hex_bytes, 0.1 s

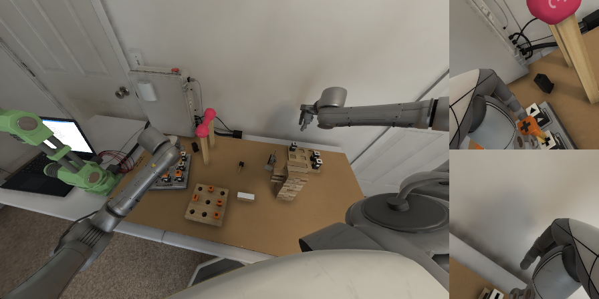R 394 490 605, 0 100 0, 19 1 98, 17, tips 15 27 134, 16 75 136, 7 47 80, -11 44 71. L -225 558 464, 0 100 0, 3 0 -100, 10, tips 16 -32 134, 16 -67 135, 7 -48 68, -11 -47 61. Base. Head -18 48. Camera 697, 0 74 67, 100 0 0

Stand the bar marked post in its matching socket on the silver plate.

7CB814936800800800D53800800800800800800800800800800800800800800800800800800FFF800800800800800800800800800800800800800800800800800
